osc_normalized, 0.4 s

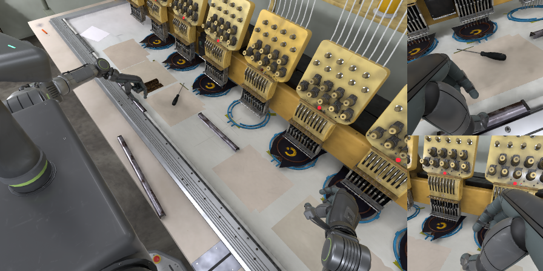R 618 -251 257, 22 55 -81, 97 0 26, 27, tips 18 24 148, 18 87 149, 7 52 89, -12 48 79, -26 46 71. L 504 706 41, 6 -38 -92, -100 0 -6, 16, tips 20 -33 147, 18 -81 149, 7 -52 88, -12 -48 78, -25 -46 71. Camera 131 -337 975, 39 52 -76, 80 -61 0

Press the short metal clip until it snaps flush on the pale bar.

[0.001, -0.010, -0.002, 0.000, 0.000, -0.001, 0.53, 0.000, 0.000, 0.000, 0.000, 0.000, 0.000, 0.000, 0.000, 0.000, 0.000, 0.000, 0.000, 0.000, 0.000, 0.000, 0.010, -0.007, -0.004, 0.000, 0.000, -0.001, 0.67, -0.016, 0.009, 0.011, 0.000, 0.000, 0.000, 0.000, 0.000, 0.000, 0.000, 0.000, 0.000, 0.000, 0.000, 0.000]
